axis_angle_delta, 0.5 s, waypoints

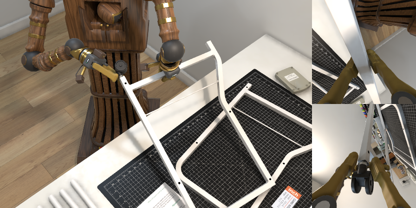R 442 85 1006, 59 81 -8, -62 38 -69, 26. L 393 250 976, -40 -11 -91, -76 -52 39, 10. Camera 1299 252 1878, -65 -2 -76, -5 100 1

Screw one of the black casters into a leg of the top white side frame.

right position: 0.0 0.3 0.3; rotation: -0.86 -0.46 0.24 10.1; gripper: 0.8
left position: 0.0 0.0 0.1; rotation: 0.70 -0.05 0.71 0.1; gripper: 0.0
